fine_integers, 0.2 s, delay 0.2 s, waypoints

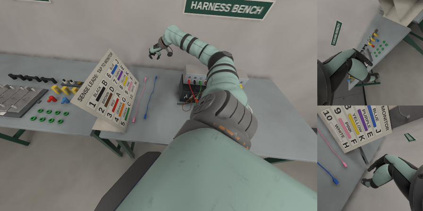R 528 -563 203, 22 -32 -92, 81 58 0, 15, tips 13 20 104, 13 59 105, 6 37 62. L 501 324 300, 17 18 -97, -72 70 0, 15, tips 13 -20 104, 13 -59 105, 5 -36 62. Base. Head -49 51. Camera 71 -58 588, 36 -47 -80, -75 -66 4
52828,-56341,20279,12708,24687,-2573,1546,1265,1969,10403,1299,5885,10504,557,3666,6239,50080,32418,30047,-11323,26790,1470,1494,1336,-1977,10393,1285,-5864,10522,534,-3599,6234,0,0,0,-8516,8984

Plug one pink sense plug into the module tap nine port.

52726,-56319,19202,12699,24651,-2560,1521,1250,1973,10403,1296,5808,10494,556,3672,6255,49979,32438,28922,-11347,26826,1345,1608,1288,-1916,10465,1327,-5822,10535,529,-3662,6208,80,64,3,-8510,8986
